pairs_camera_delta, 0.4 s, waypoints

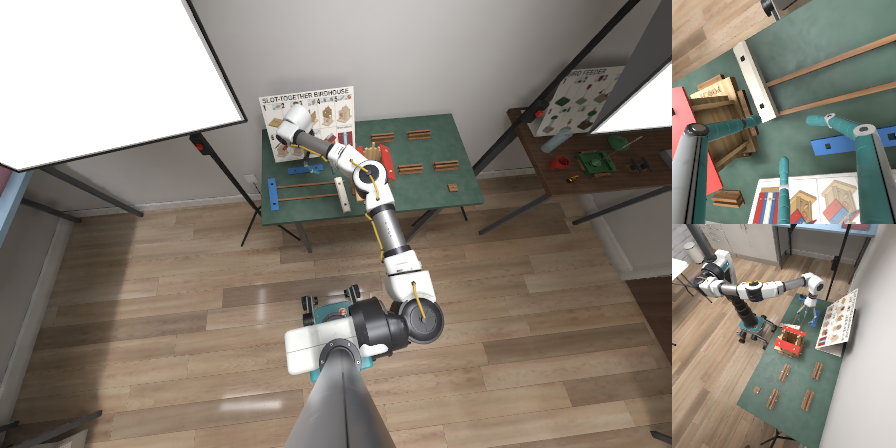R -44 -258 1064, 32 40 86, -70 -51 50, 77, tips 0 -46 199, 39 23 199, -39 23 199. Base. Camera 997, 0 -36 -93

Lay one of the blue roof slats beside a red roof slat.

position x=-74 y=+8 z=+33 rotation rx=+6.9 ry=-0.9 rz=+30.0 grip=+1 thumb thumb_x=+0 thumb_y=+0 thumb_z=+0 index index_x=+0 index_y=+0 index_z=+0 middle middle_x=+0 middle_y=+1 middle_z=+0 | base forward=+0 left=+0 turn_left=+0.0
